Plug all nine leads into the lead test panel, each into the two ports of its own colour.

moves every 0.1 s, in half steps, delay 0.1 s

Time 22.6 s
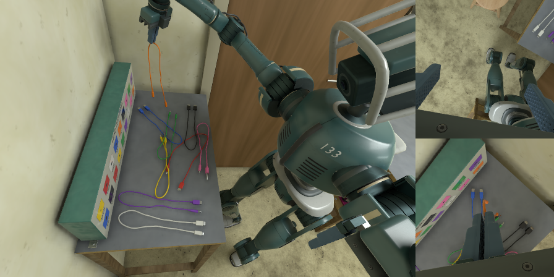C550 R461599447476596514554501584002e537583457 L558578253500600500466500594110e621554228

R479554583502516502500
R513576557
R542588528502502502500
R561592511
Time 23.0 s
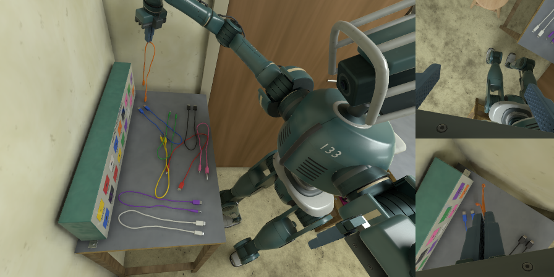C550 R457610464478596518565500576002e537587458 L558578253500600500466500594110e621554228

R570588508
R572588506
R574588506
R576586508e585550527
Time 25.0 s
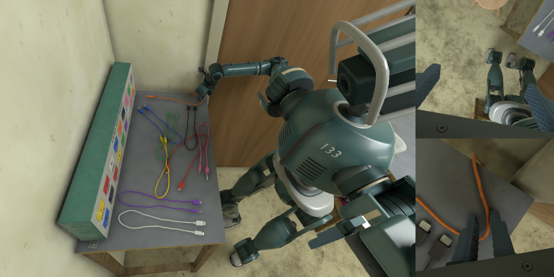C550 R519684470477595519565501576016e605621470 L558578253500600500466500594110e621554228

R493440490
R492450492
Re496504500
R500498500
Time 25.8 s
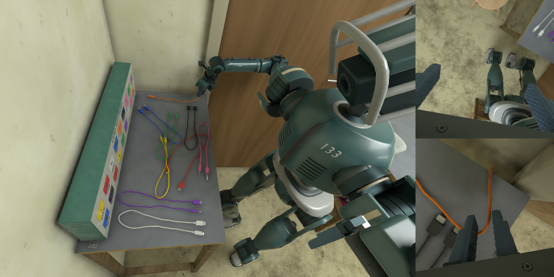C550 R518675469477595519565501576020e604620470 L558578253500600500466500594110e621554228

hold
hold
hold
hold
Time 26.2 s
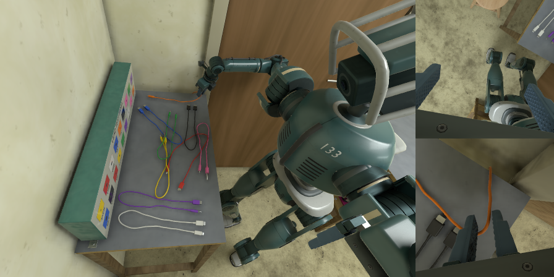C550 R518675469477595519565501576020e604620470 L558578253500600500466500594110e621554228

hold
hold
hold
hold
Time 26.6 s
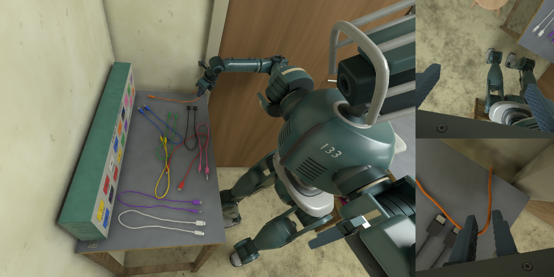C550 R518675469477595519565501576020e604620470 L558578253500600500466500594110e621554228

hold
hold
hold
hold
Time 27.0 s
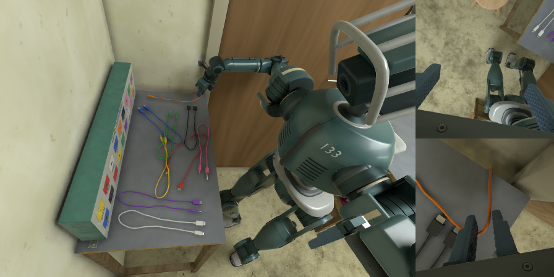C550 R518675469477595519565501576020e604620470 L558578253500600500466500594110e621554228

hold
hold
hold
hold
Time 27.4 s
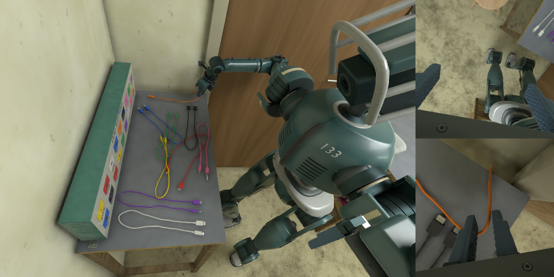C550 R518675469477595519565501576020e604620470 L558578253500600500466500594110e621554228

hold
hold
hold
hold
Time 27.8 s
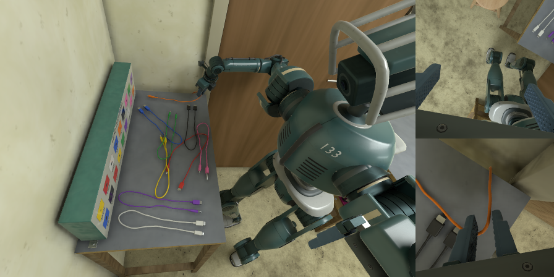C550 R518675469477595519565501576020e604620470 L558578253500600500466500594110e621554228

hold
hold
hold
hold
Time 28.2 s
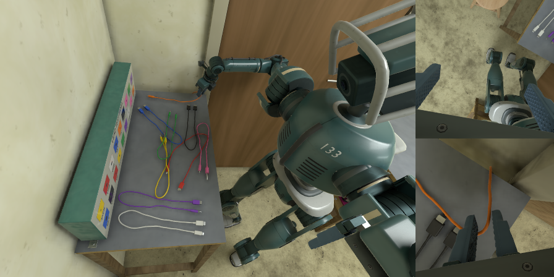C550 R518675469477595519565501576020e604620470 L558578253500600500466500594110e621554228

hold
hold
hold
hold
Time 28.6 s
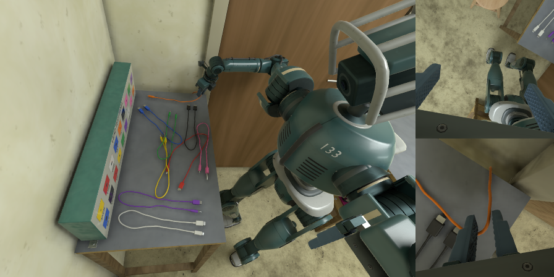C550 R518675469477595519565501576020e604620470 L558578253500600500466500594110e621554228

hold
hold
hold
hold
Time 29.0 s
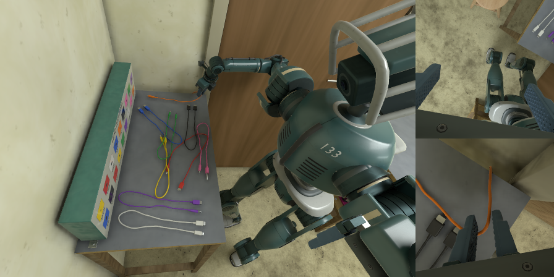C550 R518675469477595519565501576020e604620470 L558578253500600500466500594110e621554228

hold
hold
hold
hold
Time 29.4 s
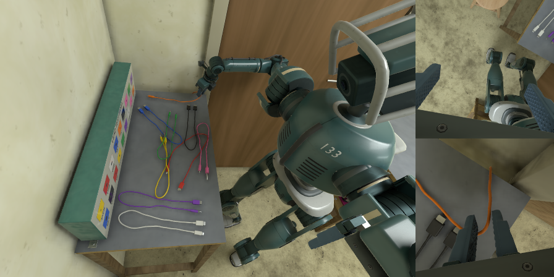C550 R518675469477595519565501576020e604620470 L558578253500600500466500594110e621554228

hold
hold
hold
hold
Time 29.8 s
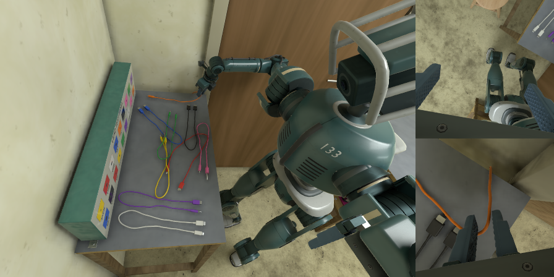C550 R518675469477595519565501576020e604620470 L558578253500600500466500594110e621554228

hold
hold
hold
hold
